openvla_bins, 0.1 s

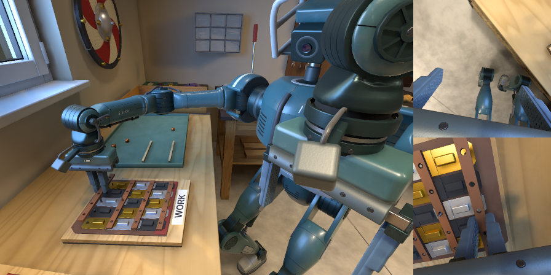R -298 141 575, -2 89 46, -100 -3 1, 13. L 120 107 244, -2 89 46, -58 -39 72, 110. Base. Camera 455, 2 -89 -46

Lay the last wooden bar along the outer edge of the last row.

128 130 129 128 128 128 0 128 128 128 128 128 128 255 128 128 128
